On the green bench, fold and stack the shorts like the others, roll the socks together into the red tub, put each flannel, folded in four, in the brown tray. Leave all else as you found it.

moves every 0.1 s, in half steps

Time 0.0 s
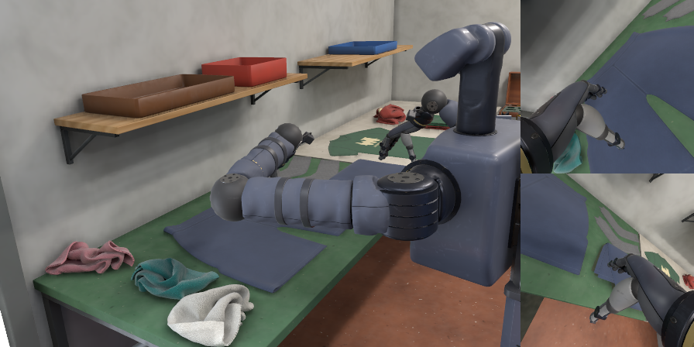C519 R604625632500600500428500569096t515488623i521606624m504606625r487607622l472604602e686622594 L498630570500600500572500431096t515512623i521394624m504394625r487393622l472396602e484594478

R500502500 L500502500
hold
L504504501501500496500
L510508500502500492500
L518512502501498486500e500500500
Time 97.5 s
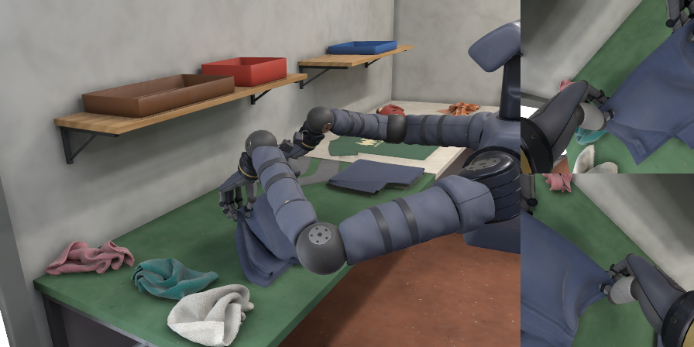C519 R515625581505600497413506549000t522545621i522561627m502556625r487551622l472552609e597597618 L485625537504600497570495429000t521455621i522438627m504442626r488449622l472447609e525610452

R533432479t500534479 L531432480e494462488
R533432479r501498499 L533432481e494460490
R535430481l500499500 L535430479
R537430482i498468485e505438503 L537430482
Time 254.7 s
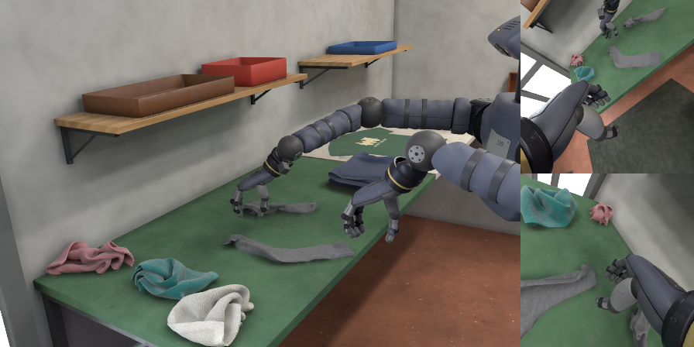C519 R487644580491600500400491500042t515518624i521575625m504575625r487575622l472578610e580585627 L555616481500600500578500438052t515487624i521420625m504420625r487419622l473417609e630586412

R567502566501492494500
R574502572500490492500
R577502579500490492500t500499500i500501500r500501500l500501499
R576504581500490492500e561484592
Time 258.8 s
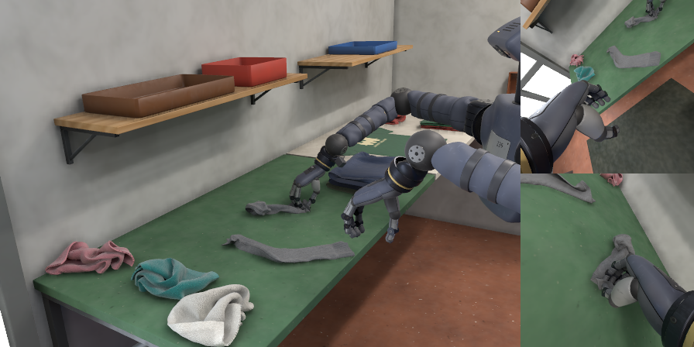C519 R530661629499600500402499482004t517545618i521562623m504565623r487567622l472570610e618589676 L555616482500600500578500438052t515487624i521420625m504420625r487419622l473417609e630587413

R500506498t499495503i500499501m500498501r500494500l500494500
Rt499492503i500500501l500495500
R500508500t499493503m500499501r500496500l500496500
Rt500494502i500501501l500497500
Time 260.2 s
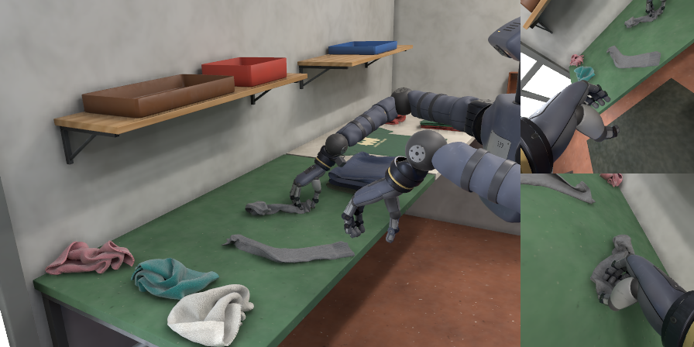C519 R530660629498600500402498482024t515528624i521567625m504567625r487566622l473568610e618589676 L555616482500600500578500438052t515487624i521420625m504420625r487419622l473417609e630587413

Rt502522494i499491498m500495499
Rt503527490i499487496m500493498
Rt503527486i499484494m501491497r500498500l500498500
R502508500t502519491i500488496r500498500l500497500
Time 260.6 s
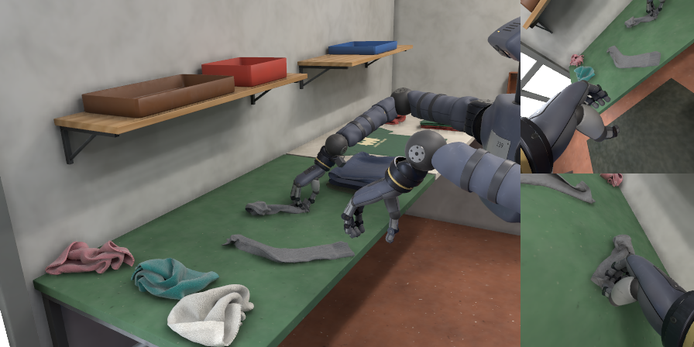C519 R530661629498600500402498482001t516545620i520561623m504562623r487562622l473564610e618589676 L555616482500600500578500438052t515487624i521420625m504420625r487419622l473417609e630587413

Rt504525486i500483494m501492498r500498500
Rt504527484i500481493m500491497r500498500l500498500
R500510498t504526484r500498500l500498500
R500510498t503524487i499482494m500491497r500497500l500498500
Rt504528483i499480492m500490496l500498500
Rt504529482i499479492m500489496l500498500
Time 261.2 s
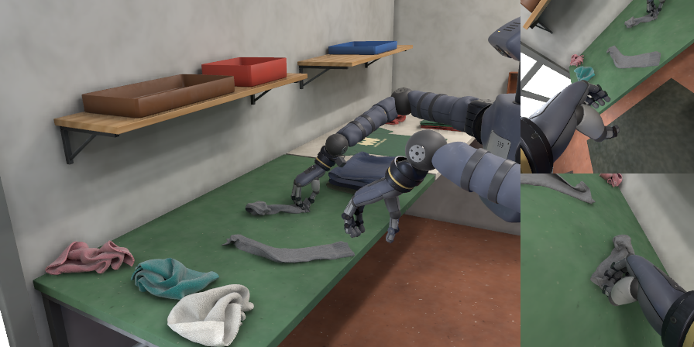C519 R530661629498600500402498482001t517545620i522561624m504560624r487558622l472560610e618589676 L555616482500600500578500438052t515487624i521420625m504420625r487419622l473417609e630587413

Rt504530481i498478491r500498500
Rt503530481m501490496l500498500
R500508500m501492497
Rt505530482i502476491
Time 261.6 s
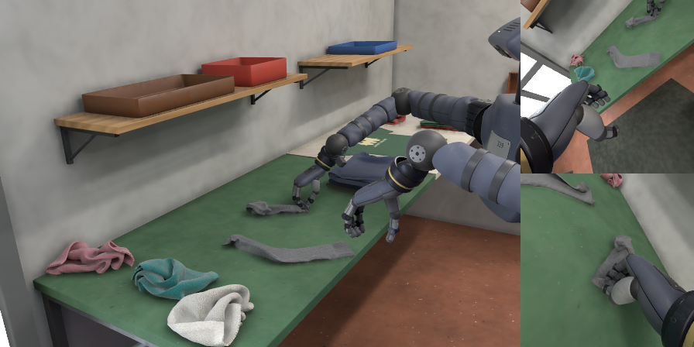C519 R530661629498600500402498482000t515546620i517562624m503556623r487556622l472558610e618589676 L555616481500600500578500438052t515487624i521420625m504420625r487419622l473417609e630587413

Rr500499500
Rt505530481i502475490m501492497l500499500
Rt503531480m501491496r500498500l500498500
Rt503531480i498474489m501491496
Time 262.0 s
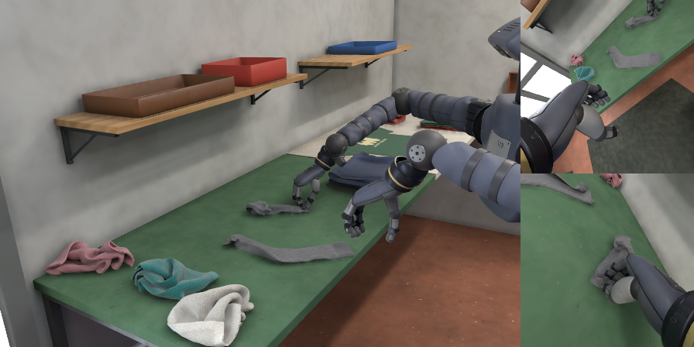C519 R530660629498600500402498482000t517547620i520562625m504556623r487555622l472557610e618589676 L555616482500600500578500438052t515487624i521420625m504420625r487419622l473417609e630587413

hold
hold
R502490502m501491496r500499500
R502468500
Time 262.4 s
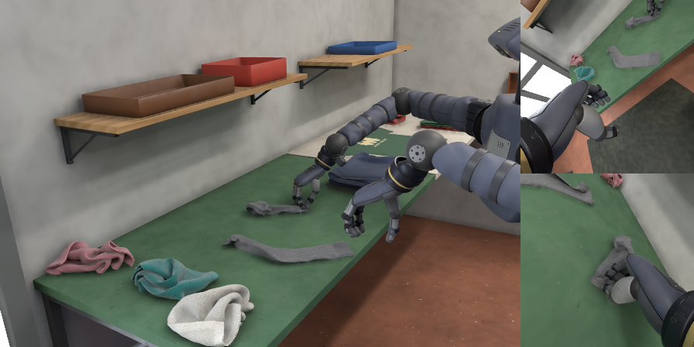C519 R530660629499600500402499482000t517547621i519562626m504555623r487554622l472556610e619588676 L555616482500600500578500438052t515487624i521420625m504420625r487419622l473417609e630587413

R501452496l500499500
R503448495
R504446493
R504446493t505532480
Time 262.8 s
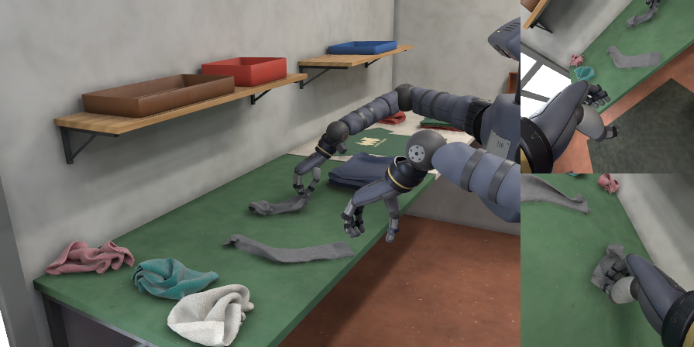C519 R531650628499600500402499482000t517547621i519562626m504555624r487553622l472555610e621585677 L555616482500600500578500438052t515487624i521420625m504420625r487419622l473417609e630587413

R504446493
R506444491500502500500m501490496e504472499
R507444487500504498500i501472488r500499500
R508440483500506498500t505532479
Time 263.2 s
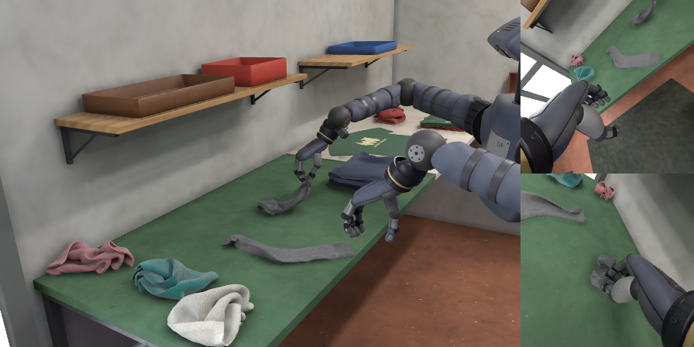C519 R532638627499600500402499483000t517547621i519562626m504556624r487553622l472555610e622581677 L555616482500600500578500438052t515487624i521420625m504420625r487419622l473417609e630587413

R510438475498506498500l500499500
R510436472500506498500
R511434468500506498500m501489495
R514434464500506498500e492464488
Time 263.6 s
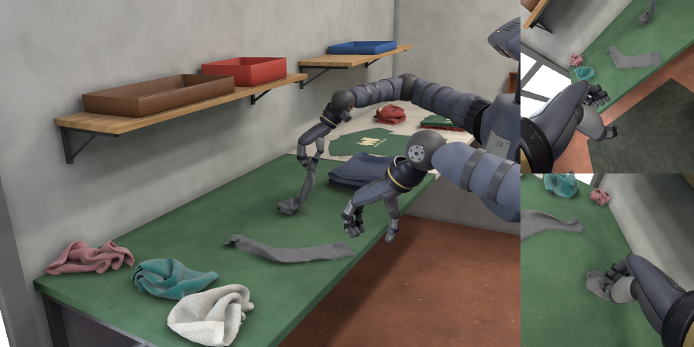C519 R535622621500600500401500488000t517547621i519562626m503555624r487552622l472554610e621576676 L555616482500600500578500438052t515487624i521420625m504420625r487419622l473417609e630587413

R517434463500506498500e493458486
R518434463500506498500t505533479
R521434462
R523434460500502500500
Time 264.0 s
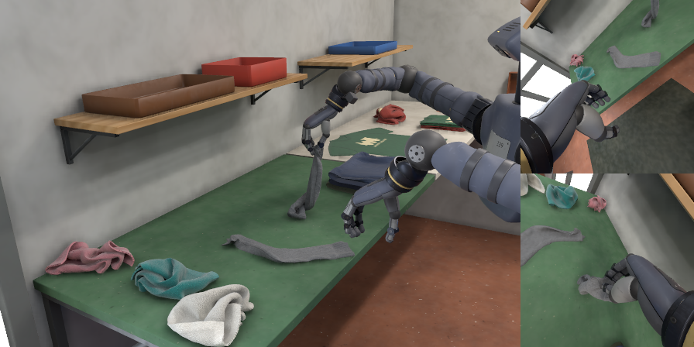C519 R539607613501600500400501492000t517547621i519562626m503555624r487552622l472554610e619568673 L555616482500600500578500438052t515487624i521420625m504420625r487419622l473417609e630587413

R526432457
R528432455t505533478
R531434452e495452476
R534436450r500499500
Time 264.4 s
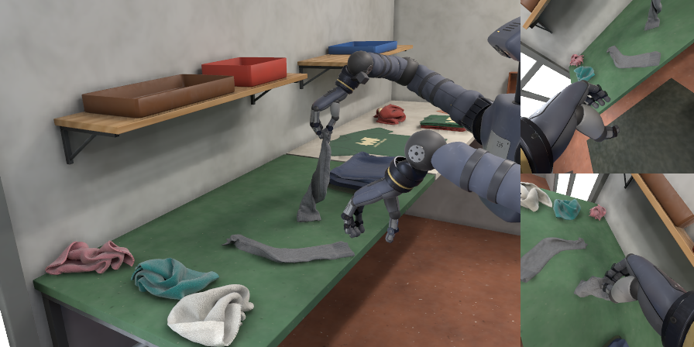C519 R545592604500600500400500492000t517547621i519562626m503555624r487552622l472554610e618561669 L555616482500600500578500438052t515487624i521420625m504420625r487419622l473417609e630587413

R538444451
R538452451
R538462451
R538470451
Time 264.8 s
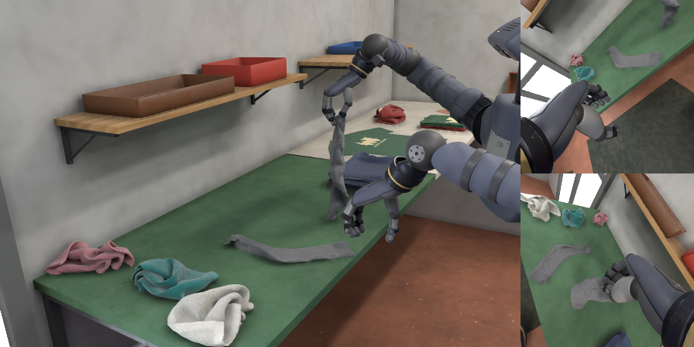C519 R553581594500600500400500492000t517547621i519562626m503555624r487551622l472554610e617553664 L555616482500600500578500438052t515487624i521420625m504420625r487419622l473417609e630587413

R540476451500504500500
R541480452500506502500
R541484452500508502500
R541486454500506502500e503460470
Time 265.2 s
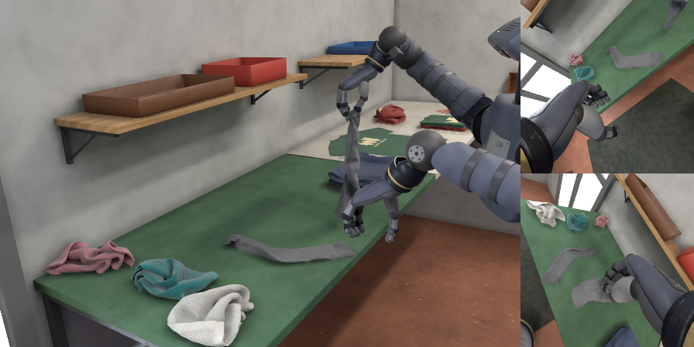C519 R561577585499600500400499495000t517547621i519562626m503555624r487551622l472554610e616547659 L555616482500600500578500438052t515487624i521420625m504420625r487419622l473417609e630587413

R541488454500506502500
R541488456500506502500
R541490456500506502500
R538494457502506502500
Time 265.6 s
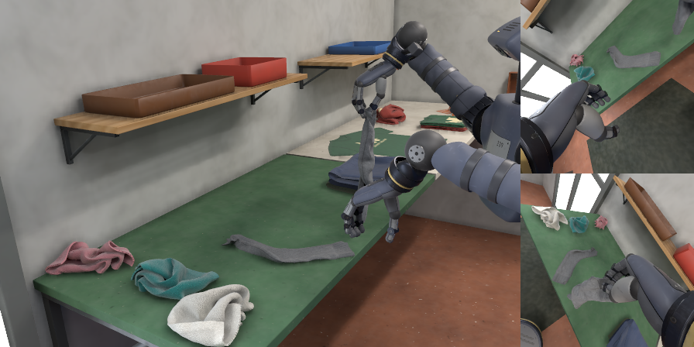C519 R570574575497600500400497500000t516547621i519562626m503555625r487551622l472554610e616539653 L555616482500600500578500438052t515487624i521420625m504420625r487419622l473417609e630587413

R538496457502504500500
R538496459500504500500
R540498460500506502500
R537500463500506502500
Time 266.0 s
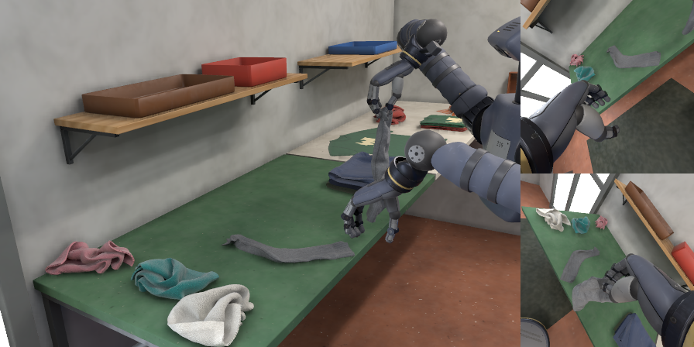C519 R579572566496600500400496504000t516547621i519562626m503555625r487551622l472554610e616533645 L555616482500600500578500438052t515487624i521420625m504420625r487419622l473417609e630587413

R524502477e509478477
hold
hold
R498502500
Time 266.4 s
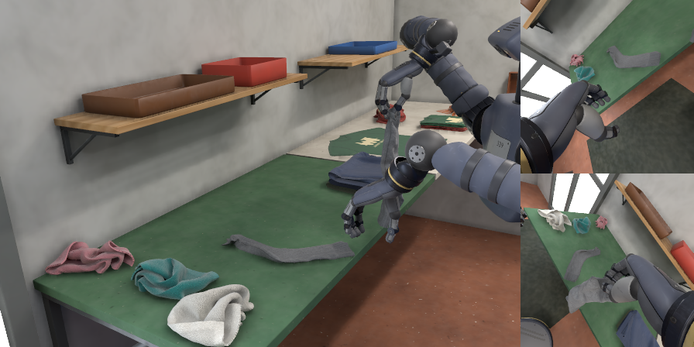C519 R582572563495600500400495506000t516547621i519562626m503555625r487551622l472554610e617530642 L555616482500600500578500438052t515487624i521420625m504420625r487419622l473417609e630587413

hold
hold
hold
hold
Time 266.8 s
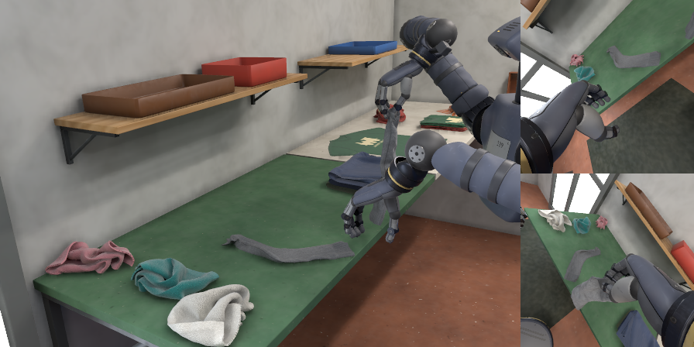C519 R582572562495600500400495506000t516547621i519562626m503555625r487551622l472554610e617530642 L555616481500600500578500438052t515487624i521420625m504420625r487419622l473417609e630587413

hold
hold
hold
hold
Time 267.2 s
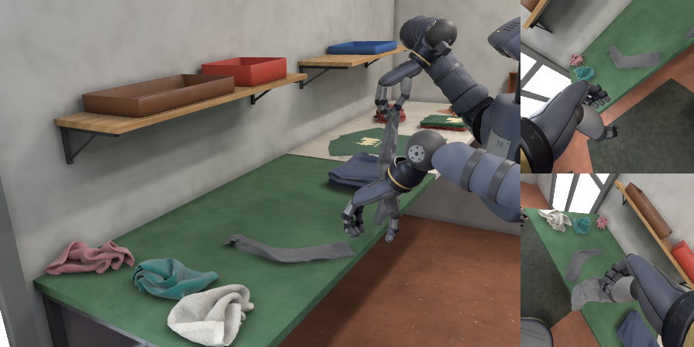C519 R582572563495600500400495506000t516547621i519562626m503555625r487551622l472554610e617530642 L555616482500600500578500438052t515487624i521420625m504420625r487419622l473417609e630587413

hold
hold
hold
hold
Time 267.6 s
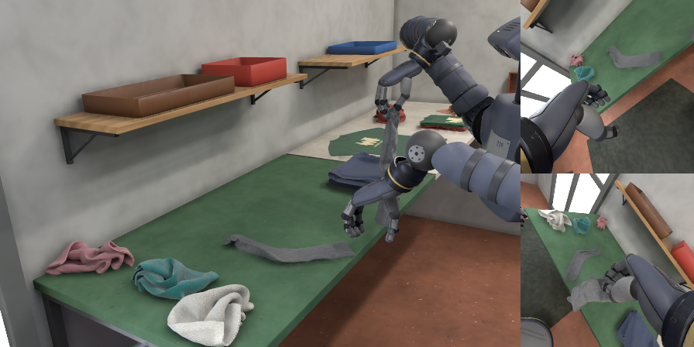C519 R582572563495600500400495506000t516547621i519562626m503555625r487551622l472554610e617530642 L555616482500600500578500438052t515487624i521420625m504420625r487419622l473417609e630587413

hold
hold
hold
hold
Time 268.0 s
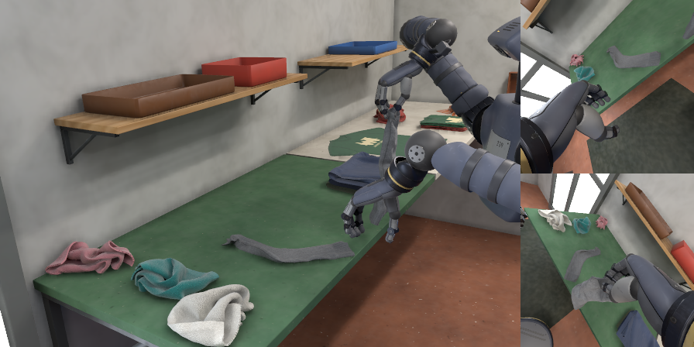C519 R582572563495600500400495506000t516547621i519562626m503555625r487551622l472554610e617530642 L555616482500600500578500438052t515487624i521420625m504420625r487419622l473417609e630587413

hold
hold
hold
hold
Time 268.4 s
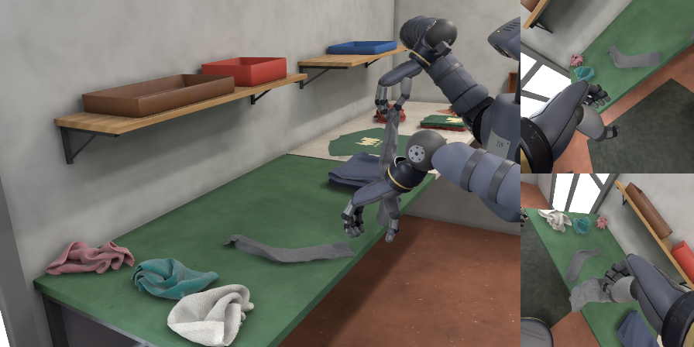C519 R582572563495600500400495506000t516547621i519562626m503555625r487551622l472554610e617530642 L555616482500600500578500438052t515487624i521420625m504420625r487419622l473417609e630587413

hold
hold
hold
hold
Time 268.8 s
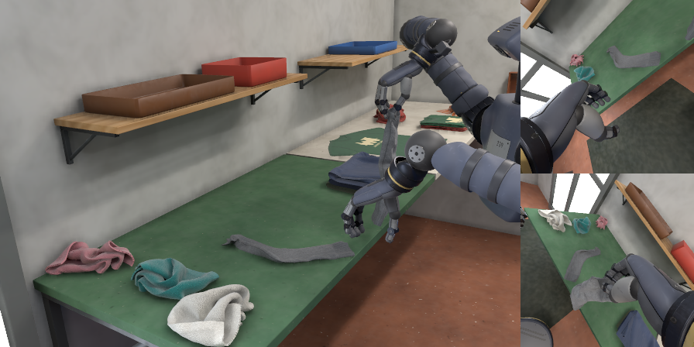C519 R582572563495600500400495506000t516547621i519562626m503555625r487551622l472554610e617530642 L555616482500600500578500438052t515487624i521420625m504420625r487419622l473417609e630587413

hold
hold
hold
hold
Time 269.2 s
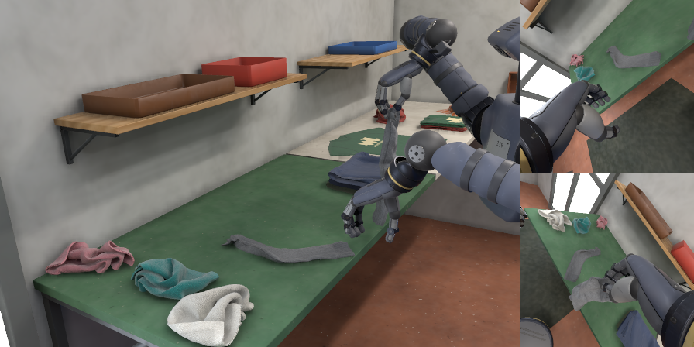C519 R582572563495600500400495506000t516547621i519562626m503555625r487551622l472554610e617530642 L555616482500600500578500438052t515487624i521420625m504420625r487419622l473417609e630587413

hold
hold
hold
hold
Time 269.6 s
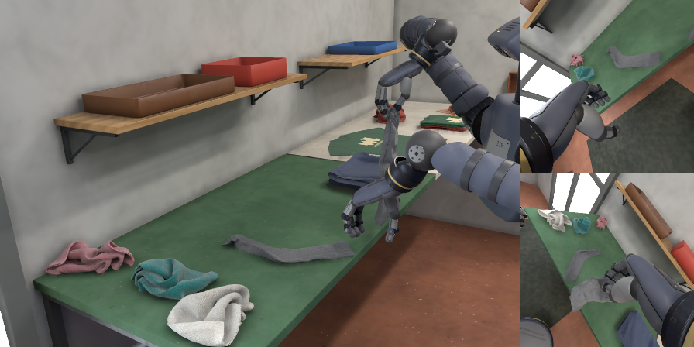C519 R582572563495600500400495506000t516547621i519562626m503555625r487551622l472554610e617530642 L555616482500600500578500438052t515487624i521420625m504420625r487419622l473417609e630587413

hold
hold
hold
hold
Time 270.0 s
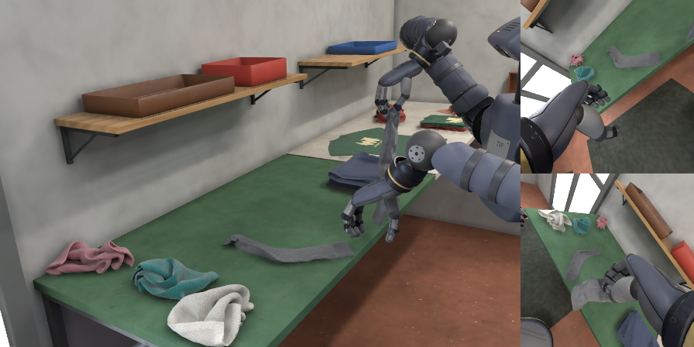C519 R582572563495600500400495506000t516547621i519562626m503555625r487551622l472554610e617530642 L555616482500600500578500438052t515487624i521420625m504420625r487419622l473417609e630587413

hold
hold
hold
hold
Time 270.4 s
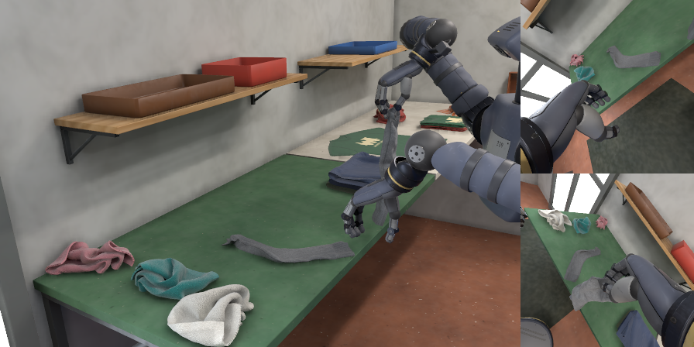C519 R582572563495600500400495506000t516547621i519562626m503555625r487551622l472554610e617530642 L555616482500600500578500438052t515487624i521420625m504420625r487419622l473417609e630587413

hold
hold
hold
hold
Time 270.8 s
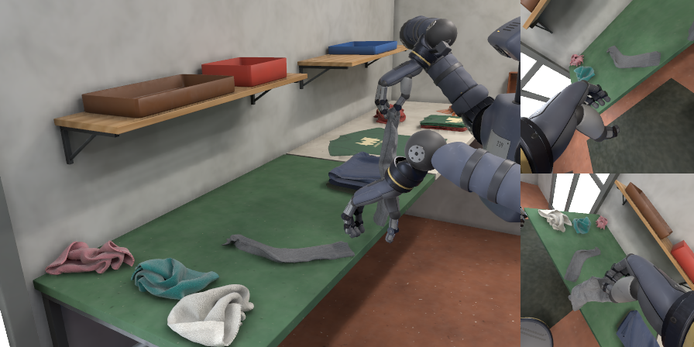C519 R582572563495600500400495506000t516547621i519562626m503555625r487551622l472554610e617530642 L555616482500600500578500438052t515487624i521420625m504420625r487419622l473417609e630587413

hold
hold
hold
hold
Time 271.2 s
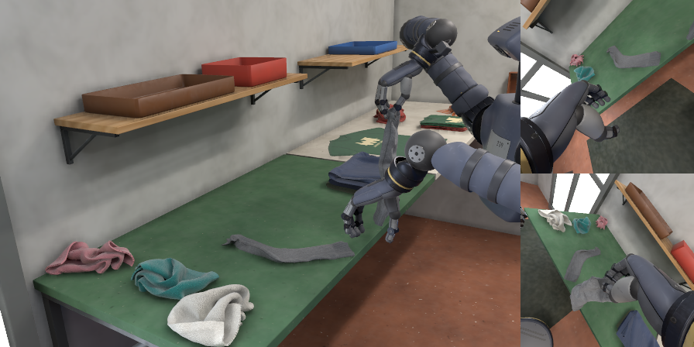C519 R582572563495600500400495506000t516547621i519562626m503555625r487551622l472554610e617530642 L555616482500600500578500438052t515487624i521420625m504420625r487419622l473417609e630587413

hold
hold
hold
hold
R500506500
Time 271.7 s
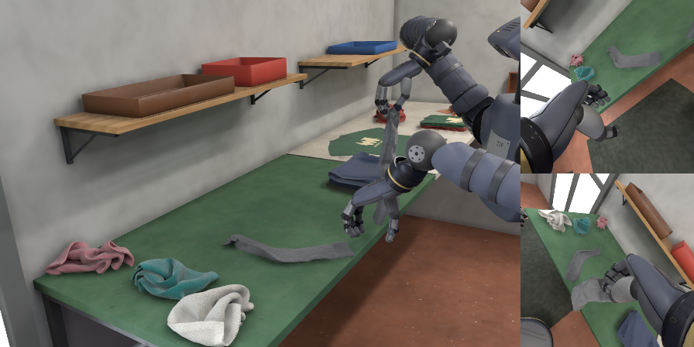C519 R582572563495600500400495506000t516547621i519562626m503555625r487551622l472554610e617530642 L555616482500600500578500438052t515487624i521420625m504420625r487419622l473417609e630587413

R504520499500500498500
R509536498499500496500
R511544496499500496500
R509546498499500494500
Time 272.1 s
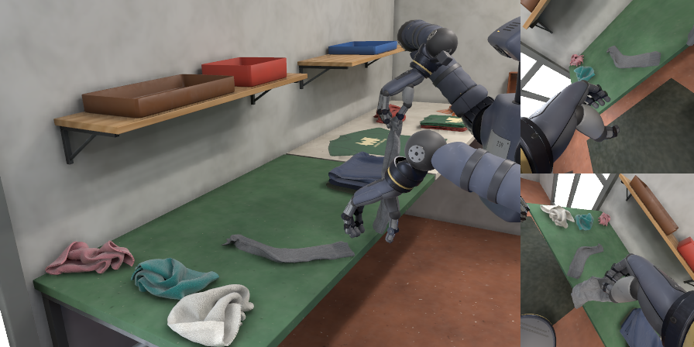C519 R584579562498600500400498505000t516547621i519562626m503555625r487551622l472554610e615532642 L555616482500600500578500438052t515487624i521420625m504420625r487419622l473417609e630587413

R505546497
R502548498
R500552500500500498500e492506498
R500552500
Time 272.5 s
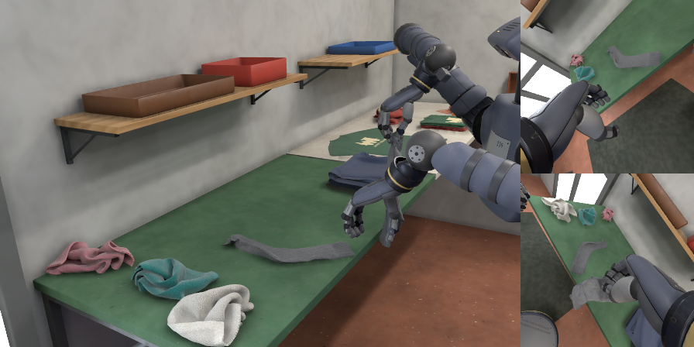C519 R585589562500600500400500505000t516547621i519562626m503555625r487551622l472554610e612534642 L555616482500600500578500438052t515487624i521420625m504420625r487419622l473417609e630587413

R500554498
R498556500
R498558500
R498562500
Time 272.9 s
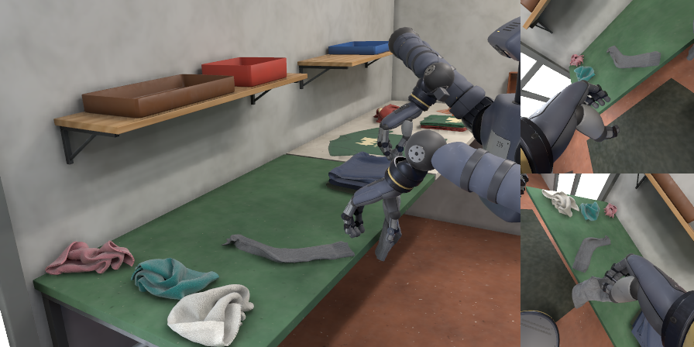C519 R585601562500600500400500505000t516547621i519562626m503555625r487551622l472554610e608537641 L555616482500600500578500438052t515487624i521420625m504420625r487419622l473417609e630587413

R498564500
R498564500e482512488
R494566499e480512487
R490566500
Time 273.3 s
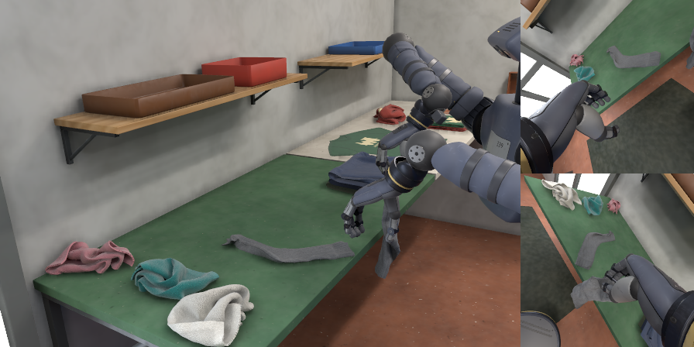C519 R584615562500600500400500505000t516547621i519562626m503555625r487551622l472554610e603540638 L555616482500600500578500438052t515487624i521420625m504420625r487419622l473417609e630587413

R485570501
R479570501
R473568500
R469564501
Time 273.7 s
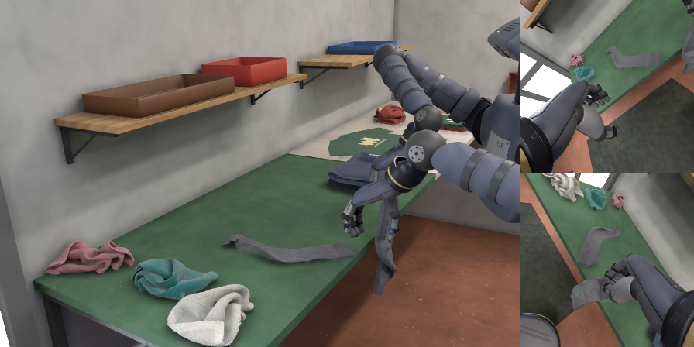C519 R579629562500600500400500505000t516547621i519562626m503555625r487551622l472554610e595548635 L555616482500600500578500438052t515487624i521420625m504420625r487419622l473417609e630587413

R465562502e479530495
R458562503e480530496
R450558503e482532498
R444552502
